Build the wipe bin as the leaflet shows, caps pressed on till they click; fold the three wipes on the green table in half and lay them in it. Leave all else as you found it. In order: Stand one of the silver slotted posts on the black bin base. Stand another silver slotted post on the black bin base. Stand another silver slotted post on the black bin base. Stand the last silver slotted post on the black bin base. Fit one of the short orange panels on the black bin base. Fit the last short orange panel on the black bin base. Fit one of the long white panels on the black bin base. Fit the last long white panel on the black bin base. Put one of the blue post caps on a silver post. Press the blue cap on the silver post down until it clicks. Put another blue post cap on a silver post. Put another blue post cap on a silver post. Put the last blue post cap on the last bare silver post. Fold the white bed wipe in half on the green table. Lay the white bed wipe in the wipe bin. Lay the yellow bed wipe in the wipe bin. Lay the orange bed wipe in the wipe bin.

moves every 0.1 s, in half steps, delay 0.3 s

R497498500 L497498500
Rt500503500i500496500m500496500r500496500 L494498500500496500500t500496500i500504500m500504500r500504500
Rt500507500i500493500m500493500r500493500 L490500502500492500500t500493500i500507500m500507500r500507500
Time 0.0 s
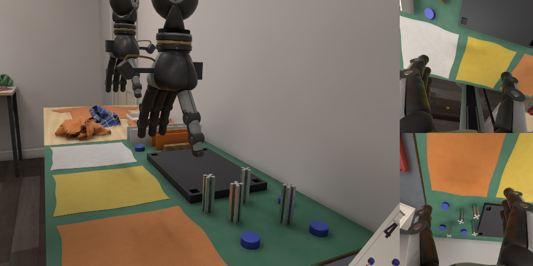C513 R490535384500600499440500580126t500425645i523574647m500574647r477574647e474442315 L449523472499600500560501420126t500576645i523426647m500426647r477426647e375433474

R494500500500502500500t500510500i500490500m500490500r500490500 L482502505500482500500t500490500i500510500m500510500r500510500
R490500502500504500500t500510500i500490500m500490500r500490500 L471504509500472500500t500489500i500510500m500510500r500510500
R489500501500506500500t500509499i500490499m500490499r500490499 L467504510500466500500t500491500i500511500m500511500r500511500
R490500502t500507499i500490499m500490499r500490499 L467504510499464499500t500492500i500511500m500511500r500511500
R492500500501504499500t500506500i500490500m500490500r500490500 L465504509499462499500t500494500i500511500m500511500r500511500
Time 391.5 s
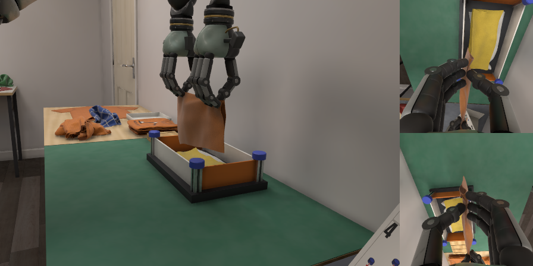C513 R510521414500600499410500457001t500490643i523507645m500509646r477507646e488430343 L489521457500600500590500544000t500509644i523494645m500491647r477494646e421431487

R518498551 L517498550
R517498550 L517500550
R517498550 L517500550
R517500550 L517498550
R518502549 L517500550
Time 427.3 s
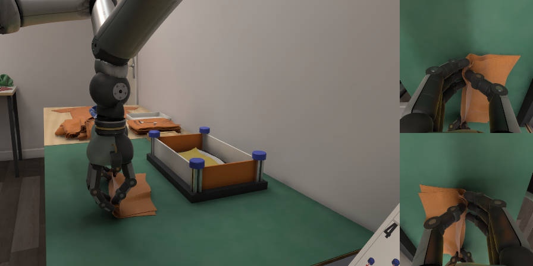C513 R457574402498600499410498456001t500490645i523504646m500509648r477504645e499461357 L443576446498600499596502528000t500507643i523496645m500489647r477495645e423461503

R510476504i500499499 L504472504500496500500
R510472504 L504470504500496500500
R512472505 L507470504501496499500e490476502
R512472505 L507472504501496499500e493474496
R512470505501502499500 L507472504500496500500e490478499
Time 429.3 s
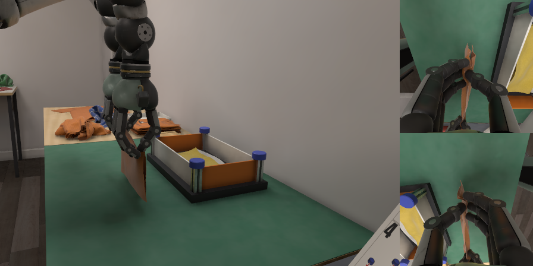C513 R469547408499600500409499459001t500490645i523503645m500509648r477504646e495442347 L451547452500600500592500539000t500507643i523496645m500489647r477495645e411443505

R503490500 L500488503
R501492499501502499500
R501494499 L500496500
hold
R499498499500500500500 L499498499
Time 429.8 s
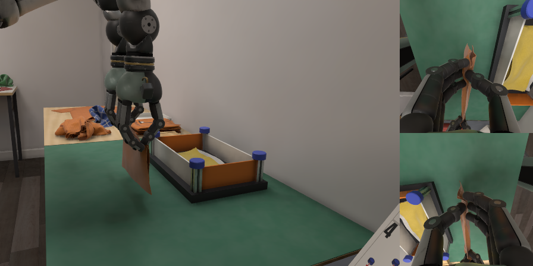C513 R471544409499600500409499459001t500490645i523503645m500509648r477504646e494440346 L452544452500600500592500540000t500507643i523496645m500489647r477495645e409441505

R499500499 L497498500500498500500
hold
hold
hold
R500498497
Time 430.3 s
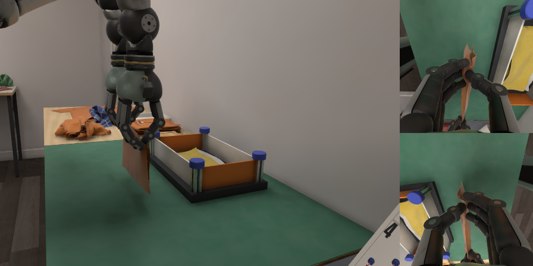C513 R471544409500600500408500460001t500490645i523503645m500509648r477504646e494440346 L452543452500600499591500541000t500507643i523496645m500489647r477495645e409441505

hold
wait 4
R499498499 L500498500
R500494500 L500496500
R504490501 L501490501
R507488504 L504486504
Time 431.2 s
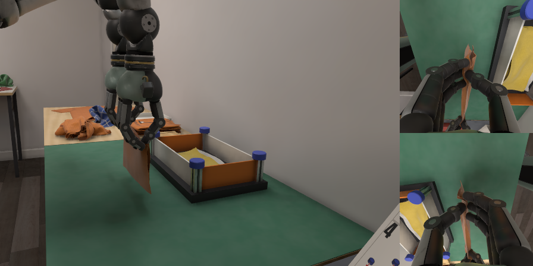C513 R471543409500600500408500460001t500490645i523503645m500509648r477504646e494440346 L452543452500600499591500541000t500507643i523496645m500489647r477495645e409441505

R507484507e493486502 L506482508
R509478508500498500500 L508480510
R513474512 L511474512e494486495
R515470513500498500500 L512470514501498501500e494482492
R518466513 L515466513e493482493
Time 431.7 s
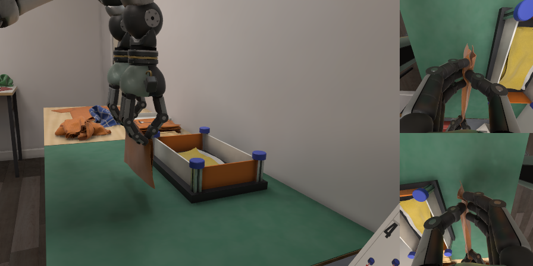C513 R473540411500600500408500460001t500490645i523503645m500509648r477504646e493438346 L454540454500600499591500541000t500507643i523496645m500489647r477495645e408440505

R521462516500498500500 L516464515
R522460520 L521462519501498499500
R524460521499498499500 L521460522
R528464523 L524462524500498500500
R531466525501498499500 L528466525
